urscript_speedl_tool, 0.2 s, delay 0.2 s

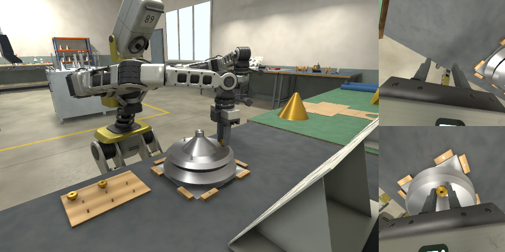R 115 296 675, 0 100 0, 42 0 -91, 26. L 234 222 970, 0 100 0, -51 0 -86, 52. Base. Camera 1224, 0 34 94, 100 1 0

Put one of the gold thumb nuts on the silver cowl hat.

speedl(in_tool([0.000, 0.000, 0.000, 0.00, 0.00, 0.00]), a=5) # right
rq_move(160) # right
speedl(in_tool([0.000, 0.000, 0.000, 0.00, 0.00, 0.00]), a=5) # left
rq_move(135) # left
set_base([0.000, 0.000, 0.00])
